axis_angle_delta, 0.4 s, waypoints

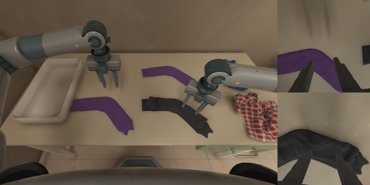R 419 -268 864, -1 0 -100, -58 -82 1, 59. L 509 141 946, 0 0 -100, 2 -100 0, 50. Base. Head 0 55. Camera 128 -1 1423, 57 0 -82, 0 -100 0

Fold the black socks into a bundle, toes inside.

right position: 3.2 2.9 -1.4; rotation: 0.00 -0.03 1.00 7.5
left position: 2.3 15.5 0.9; rotation: 0.18 0.11 -0.98 1.2; gripper: 4.4
base: 0.0 0.0 0.0
head: 0.2 0.0
